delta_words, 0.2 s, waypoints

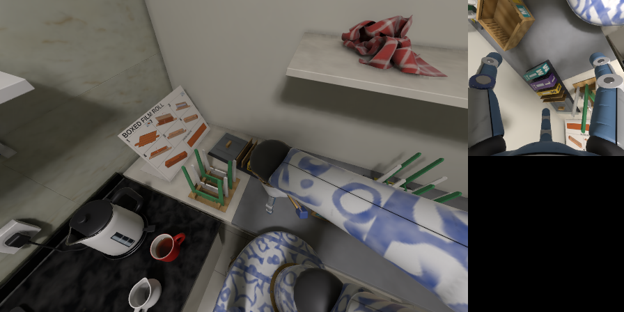R 150 448 235, 34 90 28, -94 31 14, 142, tips 0 -82 147, 71 41 147, -71 41 147. Base. Camera 1526, 0 78 62, 100 0 0

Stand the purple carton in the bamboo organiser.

R left 20 down 14 away 44 tipaway 15 cw 49 tipleft 24m500500500 B500500500
